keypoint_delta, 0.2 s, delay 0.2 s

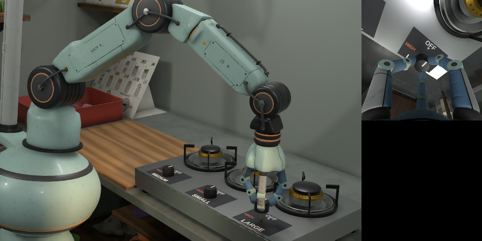R 196 546 1155, -2 100 2, 72 3 -69, 27, tips 0 -21 144, 19 11 145, -18 11 145. Base. Camera 673, 0 29 96, 100 -1 0

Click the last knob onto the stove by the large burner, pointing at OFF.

R499509500497500503506500494t500536474i456474454m543473453
